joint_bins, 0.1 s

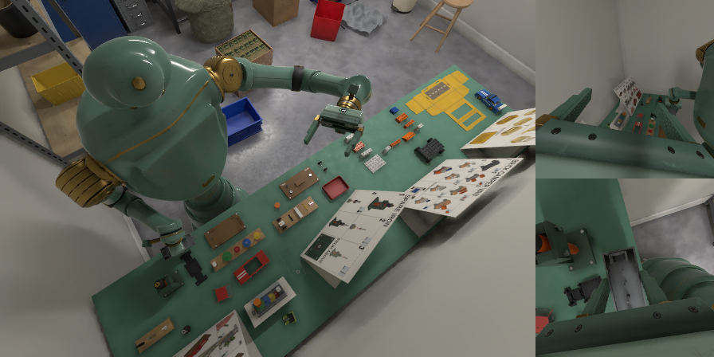R joints -25 6 -10 135 44 -149 -5, 181 -273 79, -8 -29 -95, -95 31 -2, 53. L joints 36 57 -6 103 -68 83 -96, 438 249 519, 17 -98 -7, -93 -14 -34, 110. Torso joints 434. Base. Camera 522 -117 1092, -23 30 -93, 76 65 2

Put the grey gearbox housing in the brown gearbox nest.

131 133 120 128 127 129 122 93 128 128 128 128 128 128 128 255 128 128 128 128
